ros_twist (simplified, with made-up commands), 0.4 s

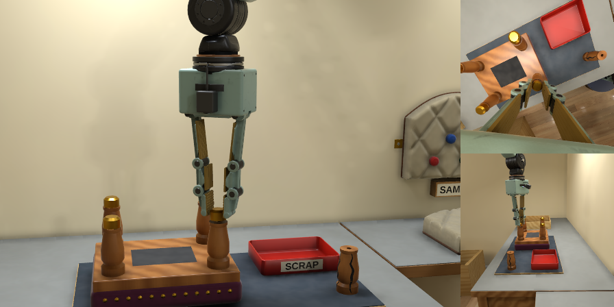R 727 -397 992, 0 0 -100, -85 52 0, 29. Base. Camera 896 626 1268, -18 -97 -18, -98 18 1

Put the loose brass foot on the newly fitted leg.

twist: {linear: {x: 0.001, y: 0.002, z: 0.000}, angular: {x: 0.00, y: 0.00, z: -1.53}}
gripper: {position: 0.000}
cmd_vel: {linear: {x: 0.000, y: 0.000}, angular: {z: 0.000}}
